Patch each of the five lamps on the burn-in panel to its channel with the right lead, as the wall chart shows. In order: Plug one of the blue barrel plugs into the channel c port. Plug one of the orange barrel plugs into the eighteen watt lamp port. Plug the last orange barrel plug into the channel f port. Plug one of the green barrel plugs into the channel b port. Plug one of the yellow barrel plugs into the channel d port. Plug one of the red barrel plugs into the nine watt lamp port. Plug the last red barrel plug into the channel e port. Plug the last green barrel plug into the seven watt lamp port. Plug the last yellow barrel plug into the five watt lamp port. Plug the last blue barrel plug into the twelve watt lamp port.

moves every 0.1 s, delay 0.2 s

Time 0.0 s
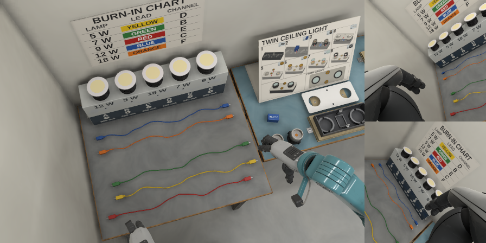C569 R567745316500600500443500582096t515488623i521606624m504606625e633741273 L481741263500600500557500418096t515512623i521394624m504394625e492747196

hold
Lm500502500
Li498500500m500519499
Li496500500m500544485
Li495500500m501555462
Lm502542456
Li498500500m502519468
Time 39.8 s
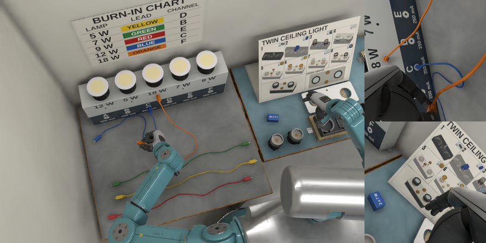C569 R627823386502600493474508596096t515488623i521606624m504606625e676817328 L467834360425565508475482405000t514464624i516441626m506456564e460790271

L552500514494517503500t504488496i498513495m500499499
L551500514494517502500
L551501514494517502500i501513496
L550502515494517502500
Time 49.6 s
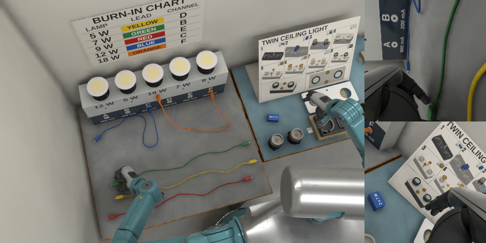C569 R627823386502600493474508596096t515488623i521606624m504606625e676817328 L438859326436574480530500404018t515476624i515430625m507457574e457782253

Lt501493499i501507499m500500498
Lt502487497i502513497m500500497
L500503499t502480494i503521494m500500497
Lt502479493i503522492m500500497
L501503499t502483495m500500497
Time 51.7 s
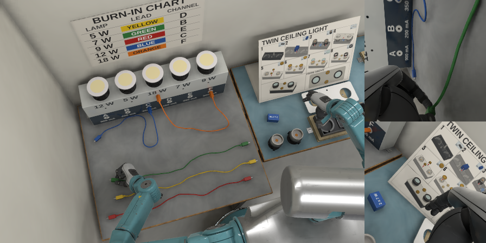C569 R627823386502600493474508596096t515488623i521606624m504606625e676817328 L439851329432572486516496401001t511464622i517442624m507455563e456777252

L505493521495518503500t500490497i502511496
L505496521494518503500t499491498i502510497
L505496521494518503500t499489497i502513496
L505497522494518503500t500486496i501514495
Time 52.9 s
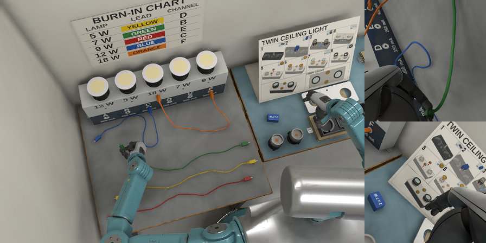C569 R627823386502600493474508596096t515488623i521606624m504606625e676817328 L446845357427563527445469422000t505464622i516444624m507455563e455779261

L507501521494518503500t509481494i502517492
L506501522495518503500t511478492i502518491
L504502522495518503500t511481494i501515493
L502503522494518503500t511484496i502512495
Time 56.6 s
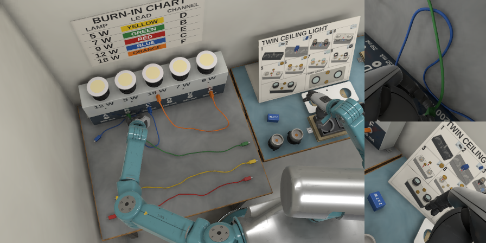C569 R627823386502600493474508596096t515488623i521606624m504606625e676817328 L448849390433556549426452454001t509465623i517444624m507455563e464786290

L497499506i504521490
L497499507
L497500507
L497499507t506476491i502518492
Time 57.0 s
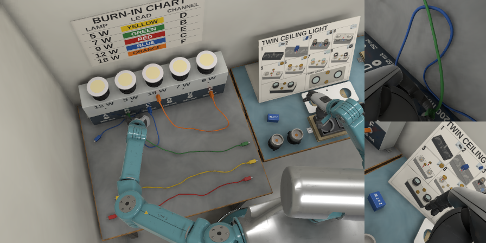C569 R627823386502600493474507596096t515488623i521606624m504606625e676817328 L448849391433556549426452454000t506466623i517446623m507455563e464786291

L498499507
L500499507i501515493
L501501506i498511495
L501502505t510478492i497509496
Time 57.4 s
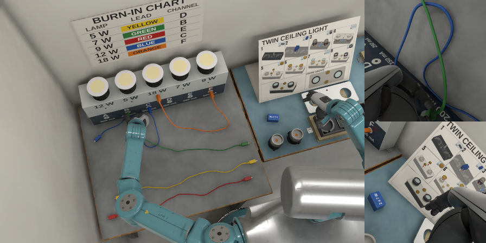C569 R627823386502600493474507596096t515488623i521606624m504606625e676817328 L447849392433556549426452454000t504464622i521449623m507455563e464786292

L502502503i498510495
L502500502i500512494
hold
hold
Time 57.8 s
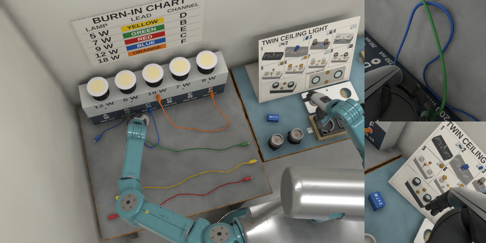C569 R627823386502600493474507596096t515488623i521606624m504606625e676817328 L448849391433556549426451453000t502464622i519449623m507455563e464786292

L503501496t512478492
L506501489
L506501486500500500500
L504500488t514484495i499512494
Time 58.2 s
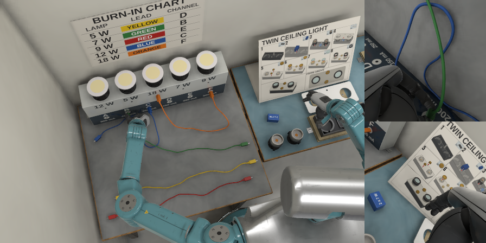C569 R627823386502600493474508596096t515488623i521606624m504606625e676817328 L448849391433556549426452453000t502463621i520448623m507455563e464786291

L501500493t514493500i498505498m500500499
Lt514497501i497502499
Li498504498
hold
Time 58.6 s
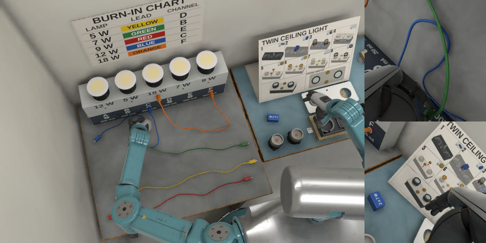C569 R627823386502600493474508596096t515488623i521606624m504606625e676817328 L450849386433555549426452453000t501460620i519447623m507455563e462786286

Lt507490498i501509497m500500501
hold
Lt503489497
L501500495
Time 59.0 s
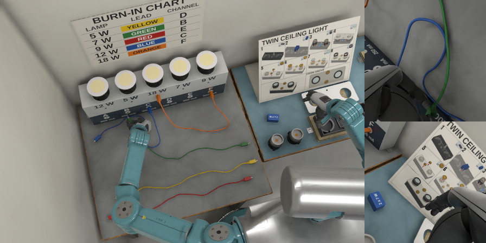C569 R627823386502600493474508596096t515488623i521606624m504606625e676817328 L450849386433555549426452453002t510466624i516442625m507455562e462786286

L504500486500501498500e494493488
L504500480500503495500t502490497
L502500483501505490500
L500502487501507486500
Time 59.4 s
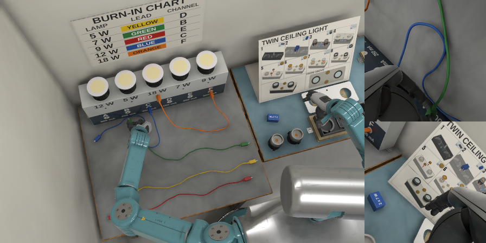C569 R627823386502600493474508596096t515488623i521606624m504606625e676817328 L450849384434556549425452454002t509466624i516442625m507455563e461785284

L498500489502507484500t504488496i502512495
L497501490502507484500t504485495i502514494
L496503490502508484500t504488496i502511495
L497505492502508484500t504489497i501509497
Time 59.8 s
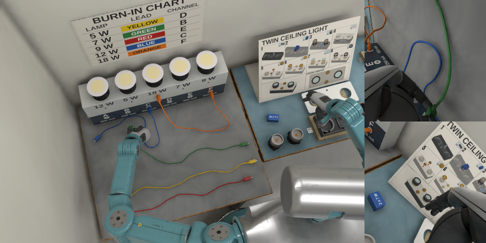C569 R627823386502600493474508596096t515488623i521606624m504606625e676817328 L451850377449566555414468460001t507465623i517443625m507455563e458781278

L497506494503508484500t506491498i501507498
L498508496503507486500
L499512497502505490500
L499514499501503495500
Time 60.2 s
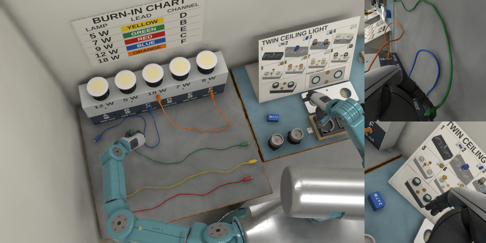C569 R627823386502600493474508596096t515488623i521606624m504606625e676817328 L450852374472574562405490470001t506465623i517444624m507455563e460786277

L500513499
L500509500
L500505500
hold
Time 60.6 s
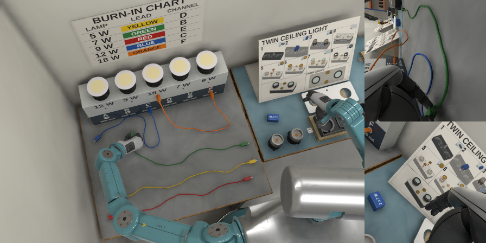C569 R627823386502600493474508596096t515488623i521606624m504606625e676817328 L450857373483575564403500475001t507465623i517443624m507455563e463792281

hold
Lt502495499i500504499
Lt500499500i500501500
Lt500501500i500499500
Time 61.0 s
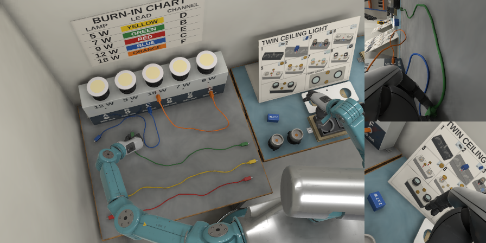C569 R627823386502600493474508596096t515488623i521606624m504606625e676817328 L450858373483575564403500475001t507465623i517443624m507455563e464792281

Lt501501500i500498500
Lt501502500i500497500
Lt501502500i500496500
Lt504508500i500489501m500500502
